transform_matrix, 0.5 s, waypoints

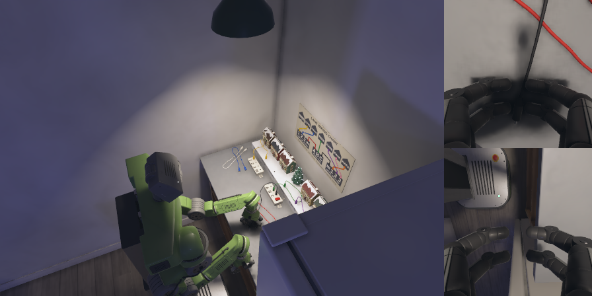R 292 -158 48, 0 0 -100, 100 0 0, 20, tips 19 -18 131, 18 18 131, -18 19 131, -18 -19 131. L 458 74 -3, 0 -1 -100, 78 -63 1, 17, tips 18 16 131, 18 -17 130, -18 -17 131, -18 17 131. Base. Camera 79 -714 1532, 20 67 -71, 93 -35 -7
right matrix: 0.003 1.000 0.002 0.292 1.000 -0.003 -0.003 -0.158 -0.003 0.002 -1.000 0.048; gripper: 0.020; thumb: 0.019 -0.018 0.131; index: 0.018 0.018 0.131; middle: -0.018 0.019 0.131; ring: -0.018 -0.019 0.131
left matrix: 0.632 0.775 0.005 0.458 0.775 -0.632 -0.005 0.074 -0.001 0.007 -1.000 -0.003; gripper: 0.017; thumb: 0.018 0.016 0.131; index: 0.018 -0.017 0.130; middle: -0.018 -0.017 0.131; ring: -0.018 0.017 0.131
base: 0.000 0.000 0.000

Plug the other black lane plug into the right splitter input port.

right ring: -0.018 -0.019 0.130
left matrix: 0.632 0.775 0.003 0.458 0.775 -0.632 -0.006 0.074 -0.002 0.006 -1.000 -0.004; gripper: 0.003; thumb: 0.018 0.010 0.131; index: 0.018 -0.009 0.130; middle: -0.018 -0.011 0.130; ring: -0.018 0.012 0.130
